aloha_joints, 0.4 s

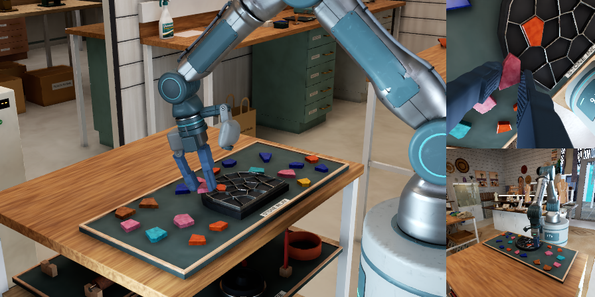R joints 9 38 97 -3 60 -99, 545 -96 955, -27 1 -96, -96 -3 27, 26. Torso joints 210. Base. Camera 134 1070 1516, 29 -89 -35, -95 -30 -1
[0.152, 0.662, 1.686, -0.048, 1.055, -1.726, 0.29, 0.210, 0.000, 0.000, 0.000]

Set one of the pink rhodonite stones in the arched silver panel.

[0.171, 0.661, 1.716, -0.210, 0.987, -2.077, 0.18, 0.211, 0.000, 0.000, 0.000]
